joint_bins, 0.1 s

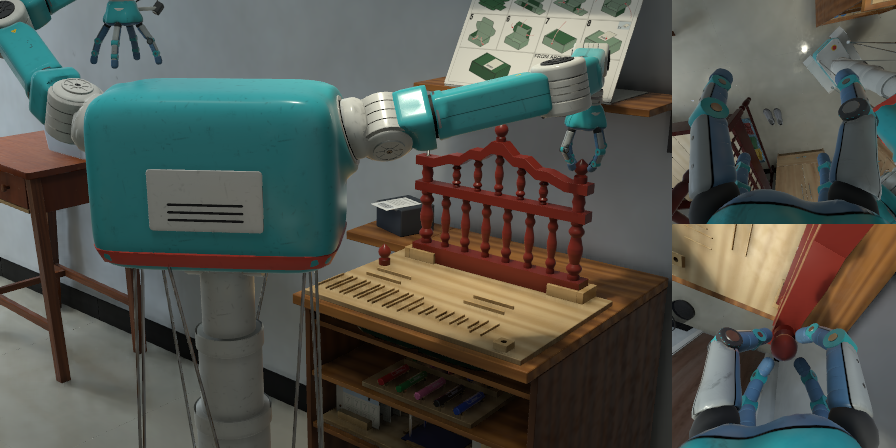R joints 44 100 -44 72 102 -93 44, 363 -673 305, -2 0 -100, 54 -84 -1, 38, tips 0 -26 122, 26 0 122, 0 26 122, -25 0 122. L joints 104 70 -65 87 -67 115 -44, 439 312 505, 0 0 -100, 0 -100 0, 126, tips 0 73 123, 73 0 123, 0 -73 123, -73 0 123. Torso joints 499. Base. Camera -1501 -368 746, 95 11 -30, 11 -99 -1

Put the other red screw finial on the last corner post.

128 128 128 128 128 128 128 84 128 128 128 128 128 128 128 128 128 128 128 128 128 128 128 128 128 128 128 255 128 128 128 128 128 128 128 128 128 128 128 128 128 128 128 128
